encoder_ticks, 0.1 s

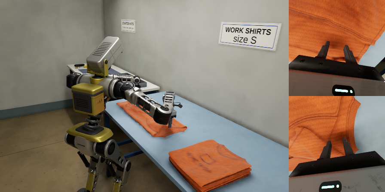R joints 113 119 -118 131 -103 92 50, 219 -435 43, 0 0 -100, -57 -82 0, 35. L joints 82 -2 -88 59 82 -87 27, 500 -49 37, 0 0 -100, 57 82 0, 46. Torso joints 352. Base. Camera -1035 -825 724, 85 39 -34, 42 -91 2
3338,3402,708,3544,877,3094,2614,35,2976,2027,1042,2720,2980,1053,2350,46,352,0,0,2048

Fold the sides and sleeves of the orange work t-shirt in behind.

3324,3404,682,3537,855,3061,2611,35,2965,2024,1038,2713,2972,1063,2347,46,352,0,0,2048
